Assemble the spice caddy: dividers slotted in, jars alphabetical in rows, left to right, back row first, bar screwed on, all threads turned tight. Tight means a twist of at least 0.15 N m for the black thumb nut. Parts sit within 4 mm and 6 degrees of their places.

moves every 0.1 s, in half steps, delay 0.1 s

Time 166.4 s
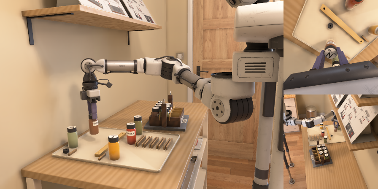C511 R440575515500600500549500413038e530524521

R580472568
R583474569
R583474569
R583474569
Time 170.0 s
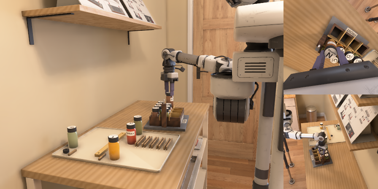C511 R535572596500600500549500413038e593528528

R498558501
R500548500
R500532500
R500518500
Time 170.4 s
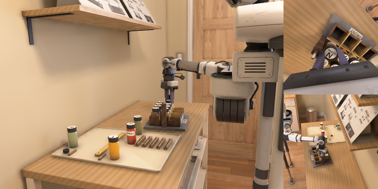C511 R535583596500600500549500413038e595534529

R500508500
hold
hold
R500502500500500500514
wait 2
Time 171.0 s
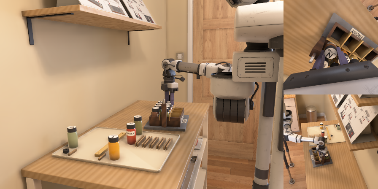C511 R535585596500600500549500413038e596535529

hold
hold
hold
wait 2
R500476500
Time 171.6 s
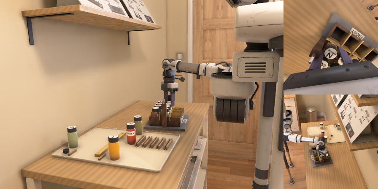C511 R535585596500600500549500413052e596535529

R500450500
R499424498
R496416493
R484428477
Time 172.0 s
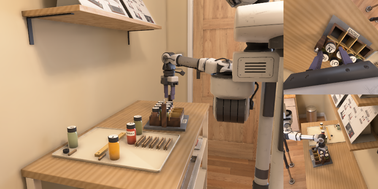C511 R535573595500600500549500413052e594531528

R470456460
R454484439
R440500422
R434508414
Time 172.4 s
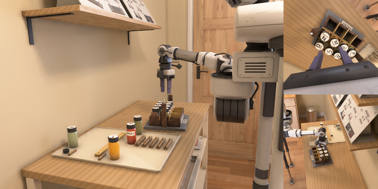C511 R528565585500600501549500413052e594525527

R436508413
R436508413498502501500
R433510413
R433510413
